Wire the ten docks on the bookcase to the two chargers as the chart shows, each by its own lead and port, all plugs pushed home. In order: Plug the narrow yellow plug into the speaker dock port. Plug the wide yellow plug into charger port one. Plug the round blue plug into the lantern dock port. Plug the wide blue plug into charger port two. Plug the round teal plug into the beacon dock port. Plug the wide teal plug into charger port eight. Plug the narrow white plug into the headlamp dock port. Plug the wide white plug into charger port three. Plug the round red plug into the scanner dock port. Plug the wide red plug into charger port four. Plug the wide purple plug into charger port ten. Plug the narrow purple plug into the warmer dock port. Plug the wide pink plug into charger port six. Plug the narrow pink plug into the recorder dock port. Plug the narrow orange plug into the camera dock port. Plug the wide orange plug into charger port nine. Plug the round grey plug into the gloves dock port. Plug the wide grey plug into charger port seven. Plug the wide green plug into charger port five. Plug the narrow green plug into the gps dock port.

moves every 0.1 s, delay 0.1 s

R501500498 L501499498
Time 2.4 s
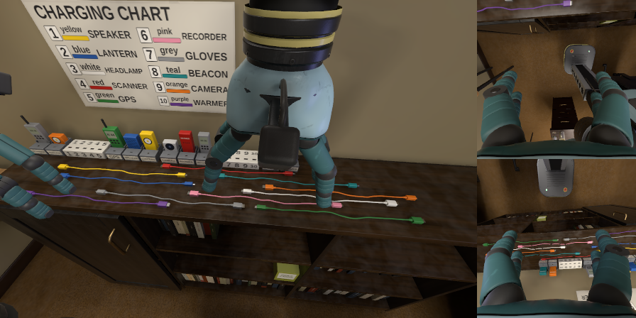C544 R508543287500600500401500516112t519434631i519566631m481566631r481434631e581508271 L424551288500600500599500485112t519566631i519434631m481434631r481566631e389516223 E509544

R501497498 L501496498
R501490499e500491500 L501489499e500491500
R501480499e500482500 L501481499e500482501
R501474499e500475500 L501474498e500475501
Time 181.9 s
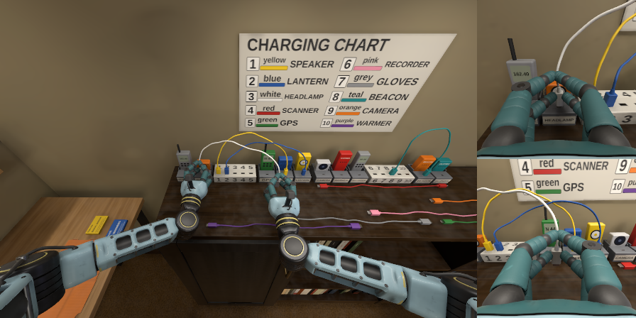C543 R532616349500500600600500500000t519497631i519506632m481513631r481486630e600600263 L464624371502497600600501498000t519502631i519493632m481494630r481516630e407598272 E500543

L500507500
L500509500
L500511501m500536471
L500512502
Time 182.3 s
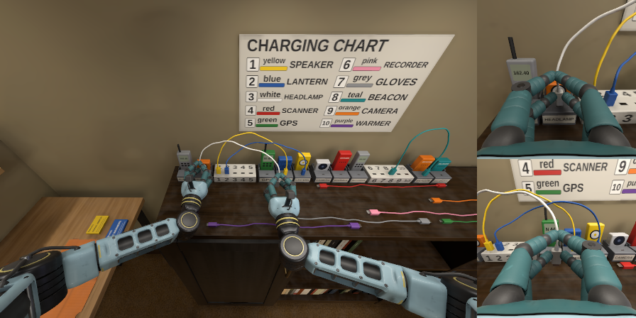C543 R532616350500500600600500500000t519497631i519506632m481513631r481486630e600600264 L464625372502496600600500498000t519502631i519493632m481494630r481516630e407599274 E500543

hold
hold
hold
hold
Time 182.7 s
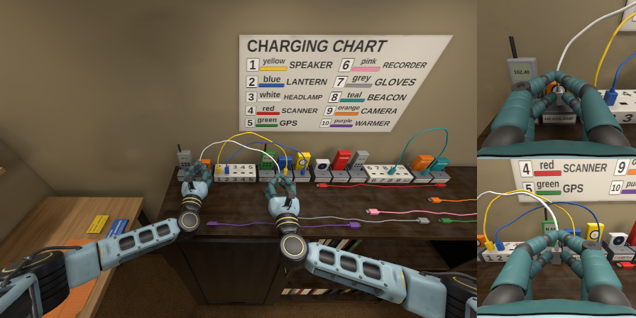C543 R532616351500500600600500500000t519497631i519506632m481513631r481486630e600601265 L464625373502495600600500498000t519502631i519493632m481494630r481516630e408599275 E500543

hold
hold
L500505501
L500499500
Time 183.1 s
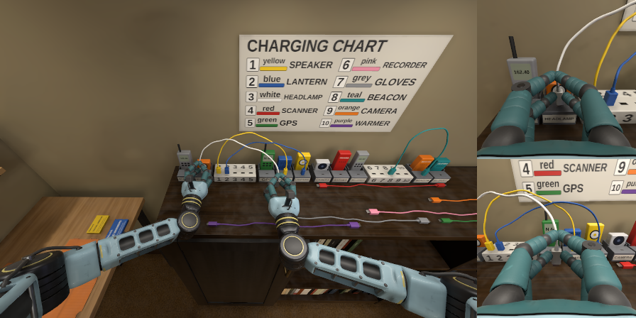C543 R532616350500500600600500500000t519497631i519506632m481513631r481486630e600601265 L464625373502495600600500498000t519502631i519493632m481494630r481516630e408599274 E500543

L500497500
L500497500
L501495498
L501493498499500501500
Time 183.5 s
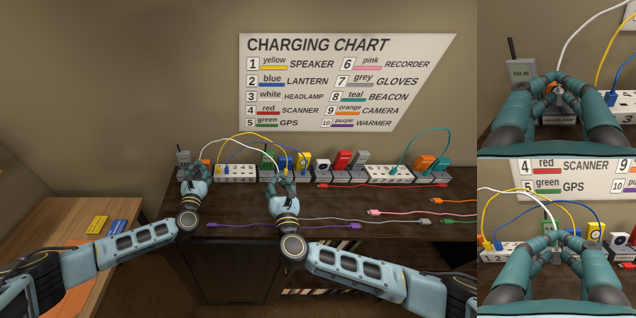C543 R532616350500500600600500500000t519497631i519506632m481513631r481486630e600600263 L464624371502497600600501498000t519502631i519493632m481494630r481516630e407598272 E500543

L501494499498499503500
L502497500496499504500
R500500499
hold
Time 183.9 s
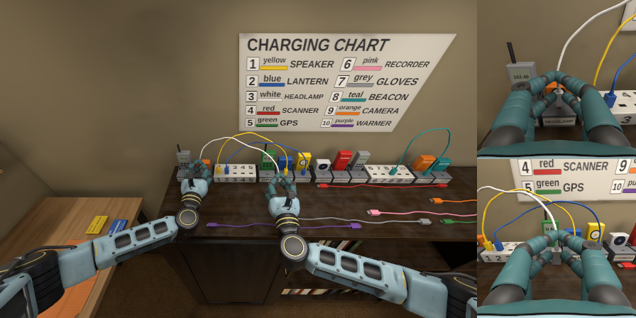C543 R532616349500500600600500500000t519497631i519506632m481513631r481486630e600600263 L464623371502500600600503498000t519502631i519493632m481494630r481516630e406598272 E500543

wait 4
L499499499
hold
hold
hold
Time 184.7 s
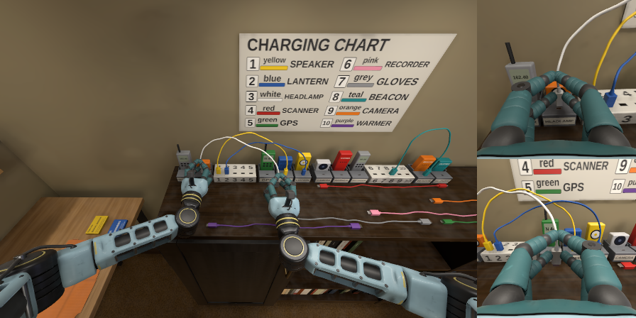C543 R532616349500500600600500500000t519497631i519506632m481513631r481486630e600600263 L464623371502501600600504498000t519502631i519493632m481494630r481516630e406598272 E500543

L499500500
L499501501
L499502501
L500503500
L500504499
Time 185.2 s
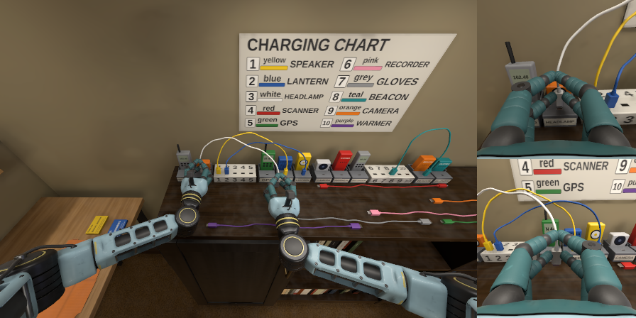C543 R532616349500500600600500500000t519497631i519506632m481513631r481486630e600600263 L464623372501501600600504498000t519502631i519493632m481494630r481516630e406598273 E500543

L500504498
L500504498
L500506499
L500508500e503500503
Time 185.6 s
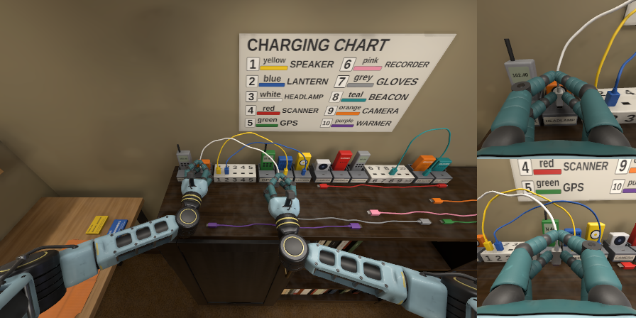C543 R532616350500500600600500500000t519497631i519506632m481513631r481486630e600600263 L464624372501501600600504498000t519502631i519493632m481494630r481516630e407598273 E500543

L500510500
L500512500
L499513501
L499514502
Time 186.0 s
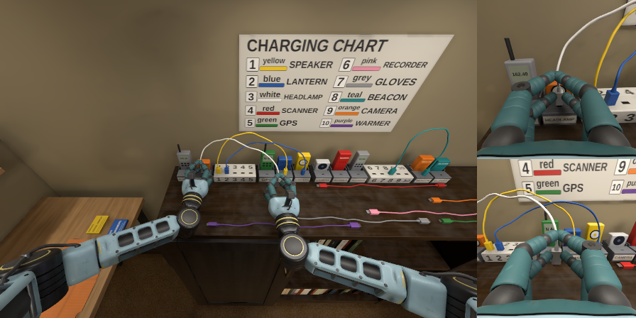C543 R532616350500500600600500500000t519497631i519506632m481513631r481486630e600601265 L464625373501500600600504499000t519502631i519493632m481494630r481516630e407598275 E500543

L499513502
hold
hold
hold
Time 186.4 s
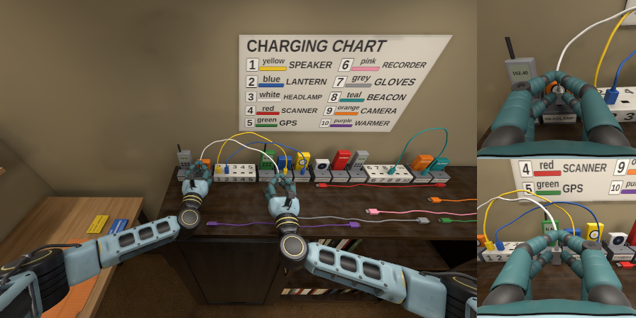C543 R532616351500500600600500500000t519497631i519506632m481513631r481486630e600601265 L464625374501499600600504499000t519502631i519493632m481494630r481516630e408598275 E500543

hold
hold
L499505502
L499499501
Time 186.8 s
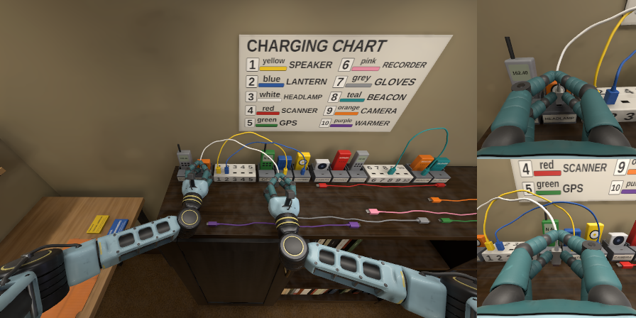C543 R532616350500500600600500500000t519497631i519506632m481513631r481486630e600601265 L464625373501499600600504499000t519502631i519493632m481494630r481516630e408598275 E500543

L499496501
L500496500
L500495498
L500494497
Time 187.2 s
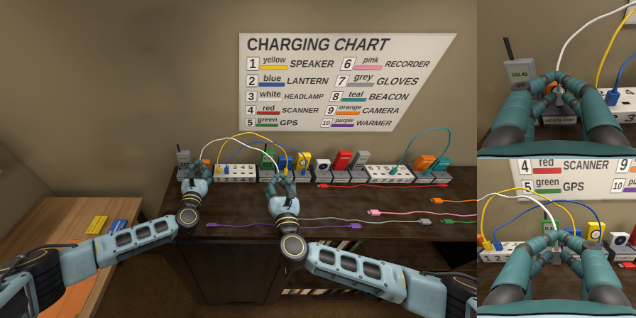C543 R532616350500500600600500500000t519497631i519506632m481513631r481486630e600600263 L464624372502502600600504498000t519502631i519493632m481494630r481516630e406598272 E500543

L500495497502499498500
L499497499503499497500
L500500500503499497500
hold
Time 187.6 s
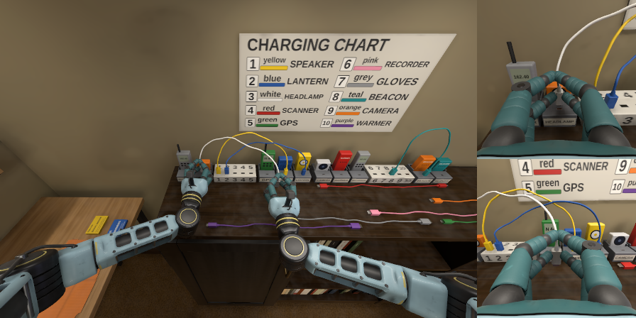C543 R532616349500500600600500500000t519497631i519506632m481513631r481486630e600600263 L464623372501500600600502499000t519502631i519493632m481494630r481516630e407598273 E500543

hold
hold
L499499498
hold
